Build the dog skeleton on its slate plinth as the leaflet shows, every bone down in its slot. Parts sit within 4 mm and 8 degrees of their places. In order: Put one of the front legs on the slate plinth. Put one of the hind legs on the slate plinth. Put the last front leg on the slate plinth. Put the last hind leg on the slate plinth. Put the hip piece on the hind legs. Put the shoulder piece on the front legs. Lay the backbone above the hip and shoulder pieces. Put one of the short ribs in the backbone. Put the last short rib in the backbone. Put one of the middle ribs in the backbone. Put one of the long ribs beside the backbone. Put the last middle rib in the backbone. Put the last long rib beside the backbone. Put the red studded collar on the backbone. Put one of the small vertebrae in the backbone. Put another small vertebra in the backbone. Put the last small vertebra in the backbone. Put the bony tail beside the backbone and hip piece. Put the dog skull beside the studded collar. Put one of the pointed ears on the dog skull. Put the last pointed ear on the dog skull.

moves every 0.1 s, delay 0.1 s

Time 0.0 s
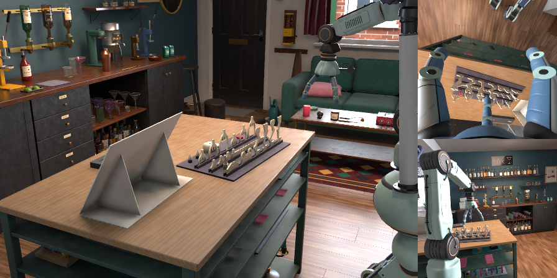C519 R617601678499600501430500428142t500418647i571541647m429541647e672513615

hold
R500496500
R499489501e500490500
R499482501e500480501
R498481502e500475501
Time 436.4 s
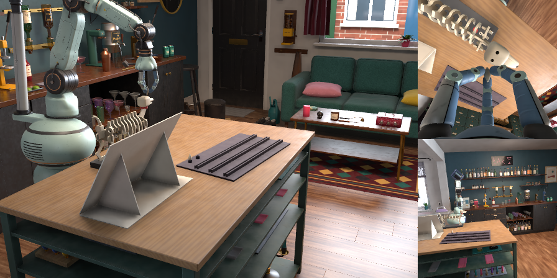C519 R429602725500600500545500589011t500486646i512507647m488507647e353509754

R495503505
hold
R500501500
hold
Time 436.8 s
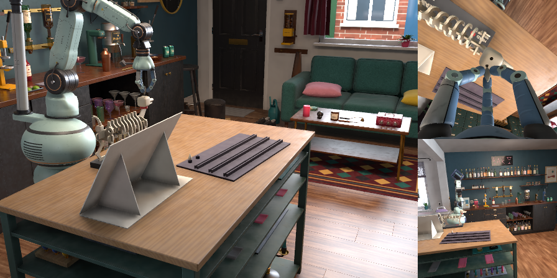C519 R428603727500600500544500590011t500486646i512507647m488507647e352508754

hold
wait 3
R499501500501500497500
R499503499503500495500
R498504499503500495500
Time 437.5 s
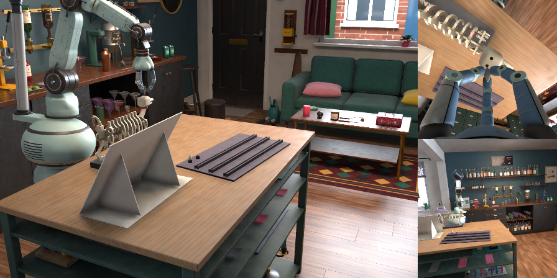C519 R428603727503600502544497590011t500486646i512507647m488507647e351508754

R499506499502500496500
R500507500
R500506500
R500504500
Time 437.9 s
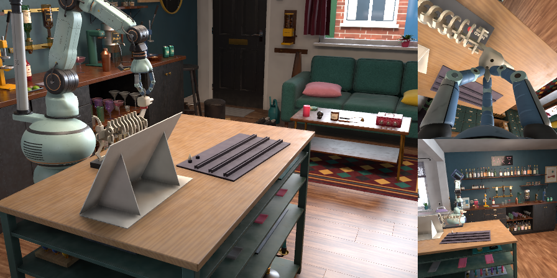C519 R428606726507600504544494589011t500486646i512507647m488507647e350508754

R500503500
hold
hold
hold
R500502500
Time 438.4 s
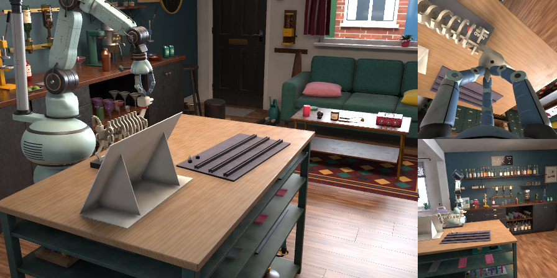C519 R428607726507600504544494589011t500486646i512507647m488507647e351508754

R500503500
R500503500
R500503500
hold
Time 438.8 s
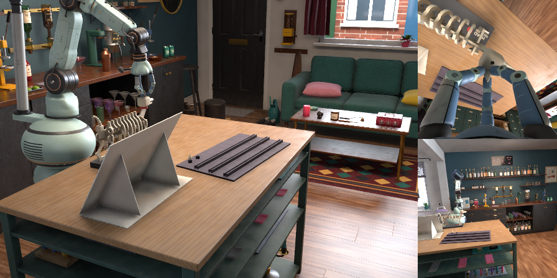C519 R428608726507600504544494589011t500486646i512507647m488507647e351508754

hold
hold
Rt500495499i504502500m496502500
hold
hold
